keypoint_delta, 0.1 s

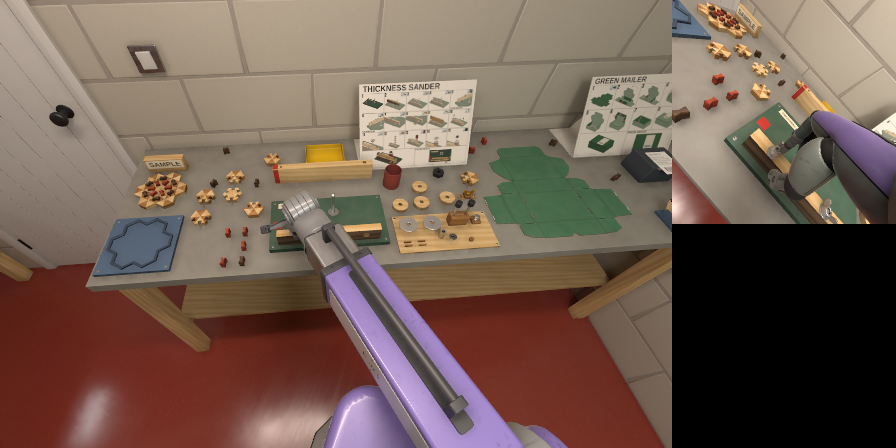R -118 721 525, 2 100 -4, -30 4 95, 10, tips 15 27 122, 15 68 123, 7 36 86, -9 31 78, -18 32 70. Base. Camera 829, 0 80 61, 100 0 0

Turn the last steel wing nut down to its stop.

R504500509513500512487499496t500500500i500500500m500500500r500499499l500500500 B500500500
